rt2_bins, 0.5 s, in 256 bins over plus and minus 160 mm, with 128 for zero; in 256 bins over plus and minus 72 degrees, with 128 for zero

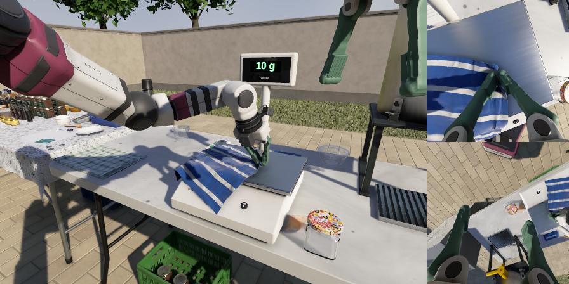R 522 72 387, 0 0 -100, 0 100 0, 100. L 565 407 131, 39 13 -91, 62 -77 16, 2. Camera 279 -155 415, 23 91 -35, 97 -26 -2

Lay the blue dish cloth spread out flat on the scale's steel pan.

0 128 128 128 128 128 128 0 177 141 132 144 119 117 255
